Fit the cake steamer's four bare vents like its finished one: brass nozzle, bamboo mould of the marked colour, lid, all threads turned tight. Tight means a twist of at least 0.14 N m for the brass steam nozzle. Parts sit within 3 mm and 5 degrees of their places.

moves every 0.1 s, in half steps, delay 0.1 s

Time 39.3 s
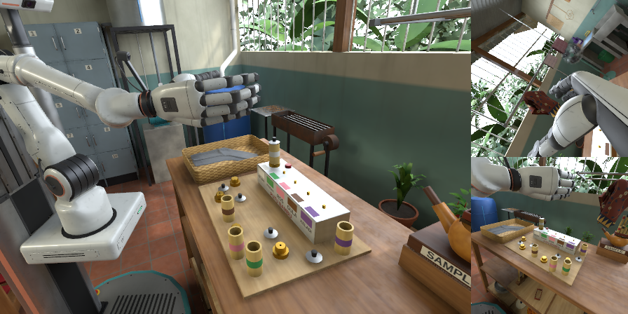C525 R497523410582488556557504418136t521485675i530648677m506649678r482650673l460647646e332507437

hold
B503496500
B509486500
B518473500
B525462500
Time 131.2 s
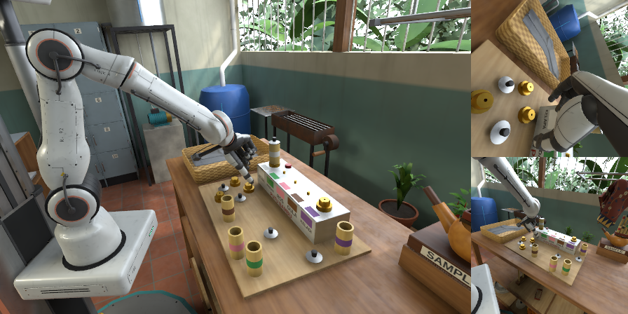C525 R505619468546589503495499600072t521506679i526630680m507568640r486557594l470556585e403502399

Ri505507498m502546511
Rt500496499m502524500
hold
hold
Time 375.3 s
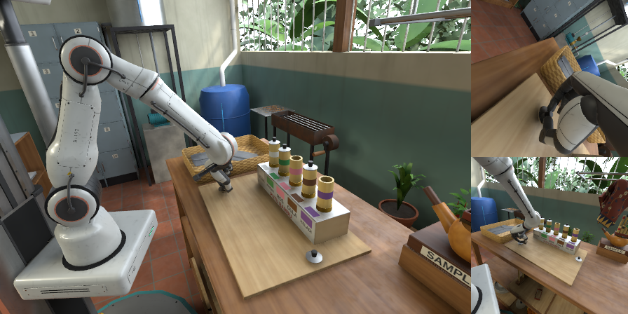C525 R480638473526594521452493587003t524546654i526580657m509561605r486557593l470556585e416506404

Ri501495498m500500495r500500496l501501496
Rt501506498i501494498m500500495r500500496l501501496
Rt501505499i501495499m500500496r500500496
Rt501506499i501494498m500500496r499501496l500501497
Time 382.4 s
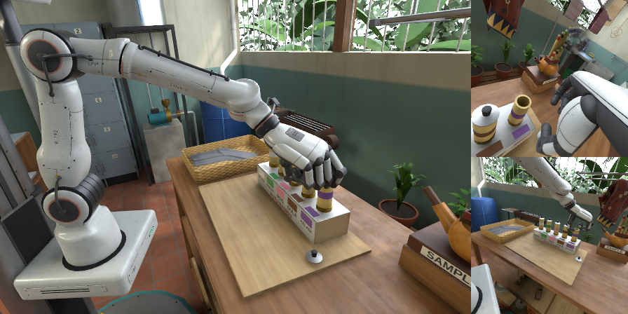C525 R545593390521598506574488434029t523531655i523602656m509562605r486557594l470555584e406502394

R494546448517570490500
R494558448517568490500
R495576455517562490500
R496590468515548494500
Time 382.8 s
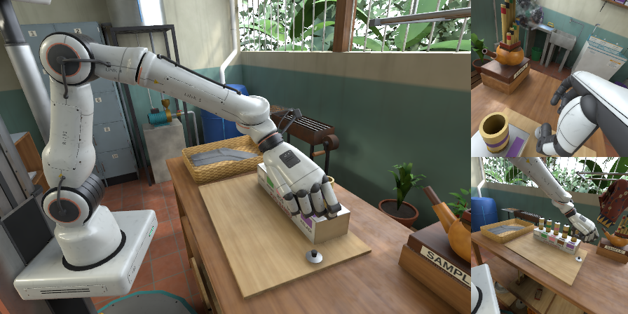C525 R545605378532594506531496405029t523531655i523602656m509562605r486557594l470555584e414504395

R496602484508524498500
R497596495
R496574498
R497546499
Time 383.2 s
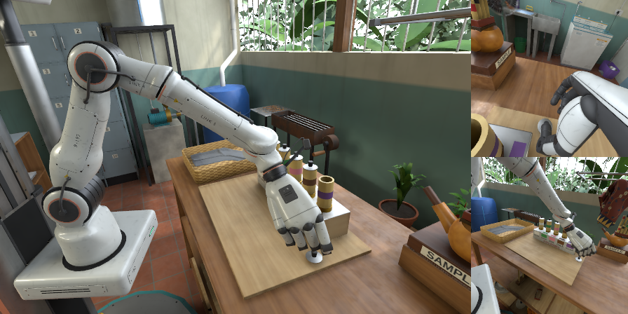C525 R545626375535593506515501401029t523531655i523602656m509562605r486557594l470555584e426509396

R497518499
hold
hold
hold
R498508501t500502500i500498500
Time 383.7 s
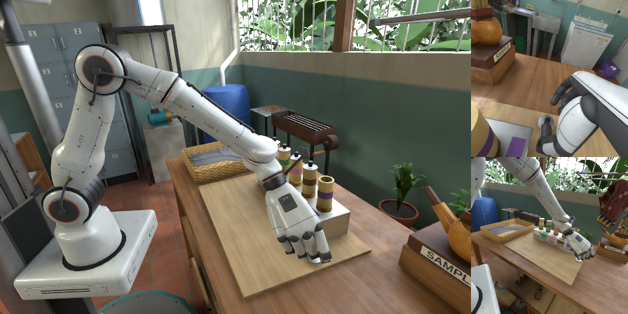C525 R545630375535593506515500401029t523531655i523602656m509562605r486557594l470555584e429510396

R497518502t500505500i500495500
R495528503499502498500t501507500
R497530502t501506500i501495500
R497528502t501504500i501495500
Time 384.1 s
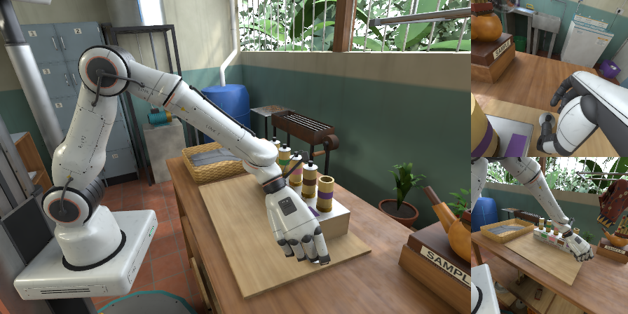C525 R544633376535593505515500401023t524536655i524598656m509562605r486557594l470555584e431512397

R498518501i500495500
R497508499t500502500i500495500
Rt500502500i500495500
Rt500502500i501495500
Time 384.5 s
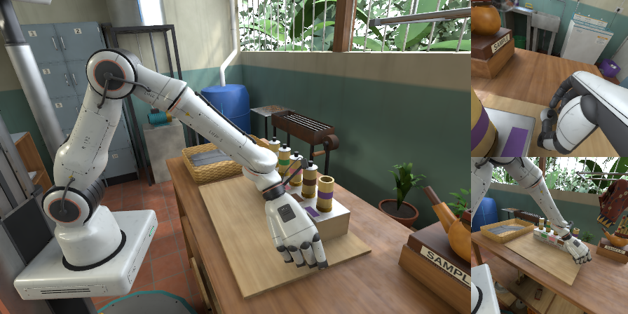C525 R544638376536593505514500401016t524540655i524592656m509562605r486557594l470555584e433513397

Rt500503500i501495500
Rt500503500i501495500
Rt500504500i500495500
Rt500504500i500495500
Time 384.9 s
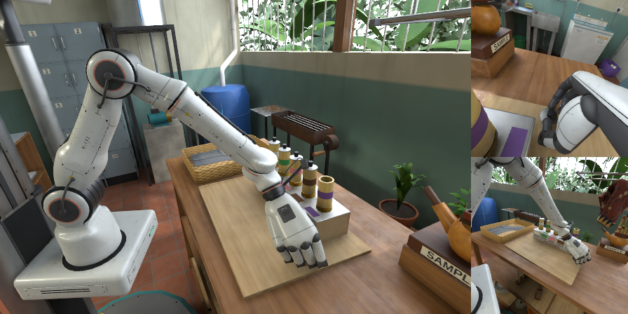C525 R544638376536593505515500401009t525543655i525586657m509562605r486557594l470555584e433513397

Rt500504500i500495500
Rt500504500i501495500
Rt500504500i501495500
Rt500501499i500498499
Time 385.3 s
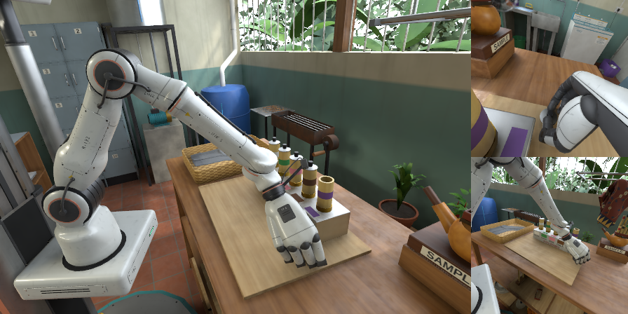C525 R544638376536593505515500401003t525547655i526581657m509562605r486557594l470555584e433513397

Rt500503497i500497497m500500497r500500497l500501498
Rt501505497i501495496m500499495r500500496l501501496
Rr500500496
Rt501506498i501494498m500500495r500500496l501501496
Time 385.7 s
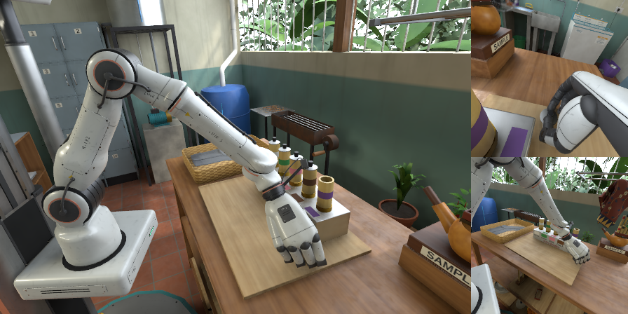C525 R544638376536593505515500401002t525548654i526580656m509562603r486557592l470556582e433513397

Rm500500495r500500496l501501497
Rr500500496l500501497
Rm500500496r500501496l500501497
R497494499m500500496r500501496l500501497
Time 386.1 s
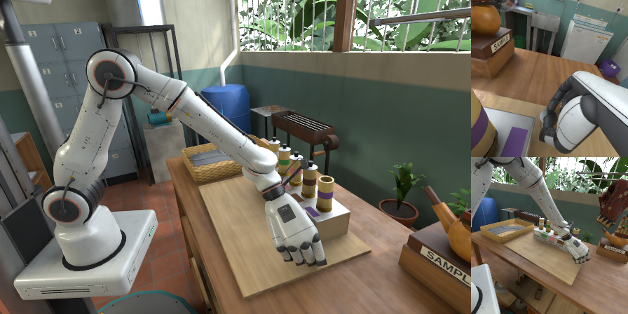C525 R544638376536593505515500401001t525548654i526580657m509561597r486557587l470557578e433513397

R497480499
R497462499m500501496r499501496l500501497
R500434500
R498412501
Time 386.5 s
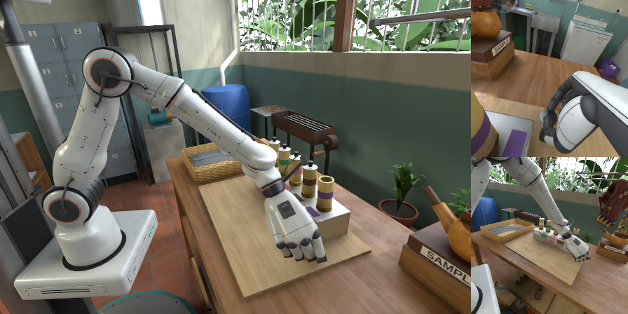C525 R544634376536593505515500401001t525548654i526580657m509561592r486558583l470558575e431512397

R502394508499502503500m500502498r500502498l500500499
R508382518499504503500
R518380536500508500500
R523390549500512500500
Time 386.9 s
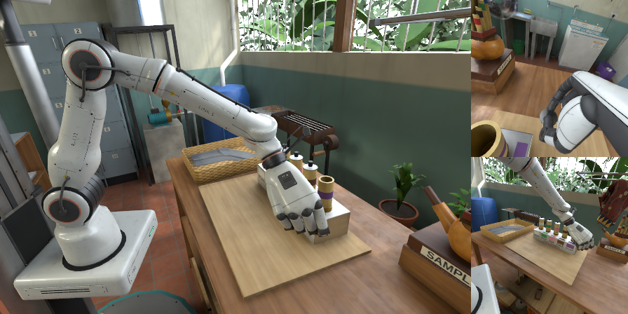C525 R545612378535593504513499401002t525548654i526580657m509564589r486560580l469559573e422507397

R532400565500514500500
R539408577500514500500
R543430584501514502500
R541456580501510502500
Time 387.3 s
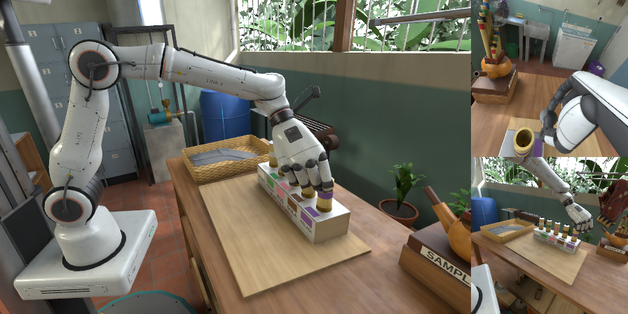C525 R552590391536593500503499400002t525548654i526580657m509564589r486560579l469559572e425509401

R530498557502506499500
R514528524
R504526507
hold
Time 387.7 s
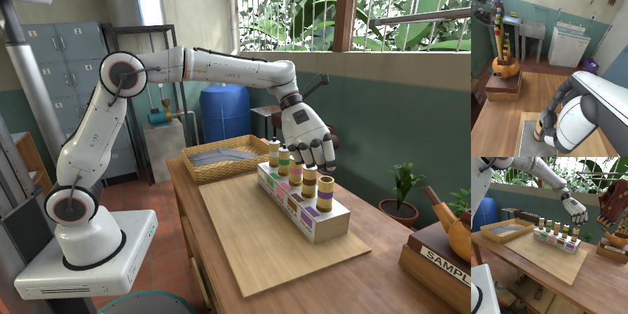C525 R558587403535594498497499400002t525548654i526580657m509564589r486560579l469559572e434515407

hold
hold
R498504497
R498510497
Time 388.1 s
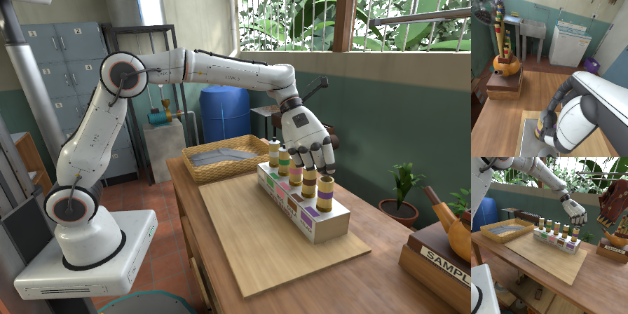C525 R559589404536593499498500400002t525548654i526580657m509564589r486560579l469559572e434515407

R498516497
R500518496
R498518497
R497512499
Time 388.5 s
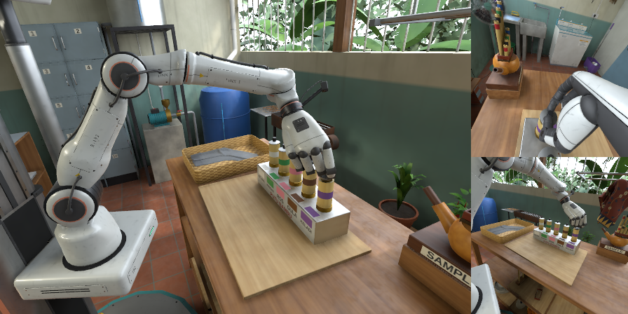C525 R559592403536593499498500400002t525548654i526580657m509564589r486560579l469559572e434515407

R497504499
R499500498
hold
hold
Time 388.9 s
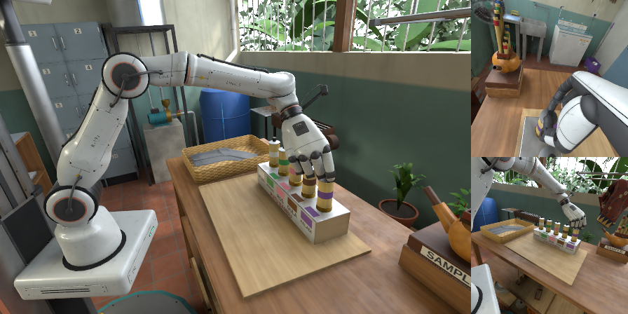C525 R559594403536593499498500400002t525548654i526580657m509564589r486560579l469559572e435515407

Rt501504499i501496498r500501500
R497498499500502500500t500501499i500499499
Rt500499500i500501500r500499500
R499496498t500499500i500501500r500499500
R496488498t500498500i500502500
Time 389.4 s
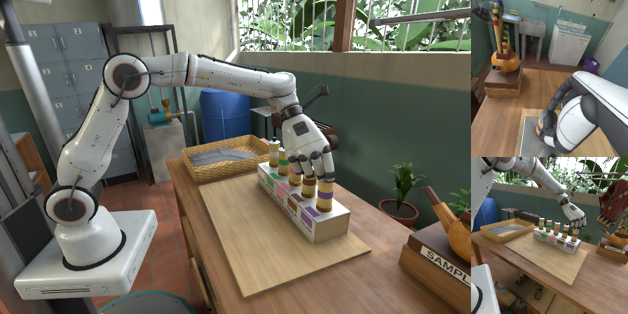C525 R559594403536593499497500400004t525547655i526581657m509564589r486560580l469559572e435516408

R494478497t500497500i500502500
R487466498500498500500t500494501i499507500m500499503r500500502l500499502
R478458498t499490501i498513499m500499508r500497504
R459446496t498486502i498516499m500499508r500498508l501498507
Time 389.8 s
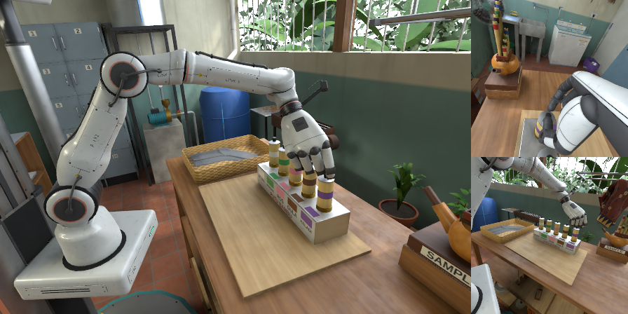C525 R558590403535593499497500400009t525544655i526584657m509564589r486560580l469559573e433514407

R441438494t496485511i497517508m500500509l501499505
R427434493t497486518i497517519m500499508r500500504
R424440495t499488517i498510518m500499507r500500503l501498504
R428448495t502492510i500504510r500500503l501498504
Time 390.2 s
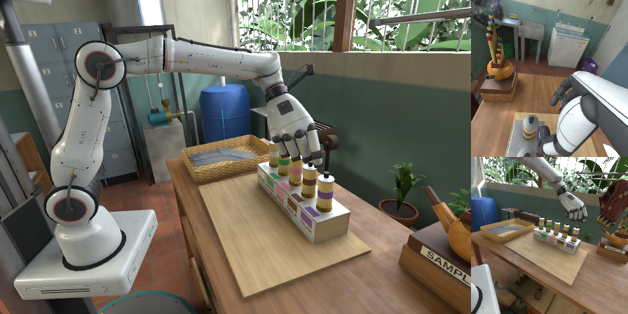C525 R546578402536593499498500400037t521526666i522606666m509563601r486557588l469557579e421508404

R437456494t500497504i500504504l501498504
R454468496t501500501r500500503l500500503
R469478497r500500503
R485490497t501499500m499500501
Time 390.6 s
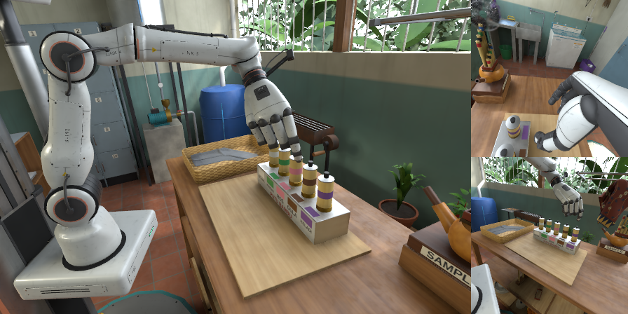C525 R533568402536593499498500400048t522519677i521614678m509562605r486557591l470555583e409503400

Rt499499500
hold
hold
hold
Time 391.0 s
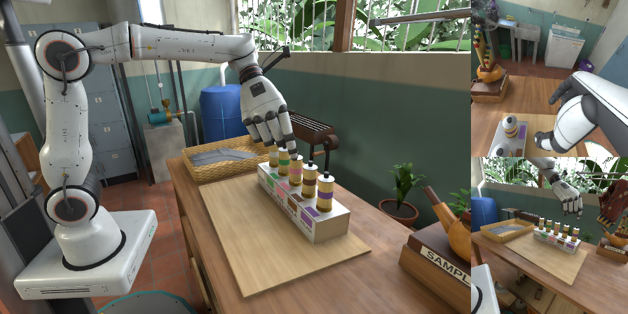C525 R531567401536593499498500400048t522518676i521615678m508562606r486557593l469555585e407503400

hold
hold
hold
hold
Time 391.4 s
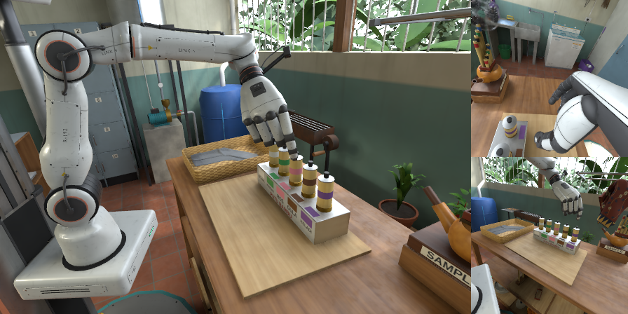C525 R531567401535593499498500400048t522519676i521615678m508562606r486557593l469555585e407503400

hold
hold
hold
hold
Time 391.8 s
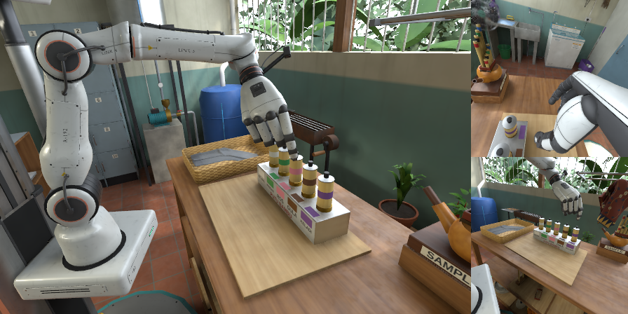C525 R531567401535594499498500400048t522519676i521615678m508562606r486557593l469555585e407503400

done
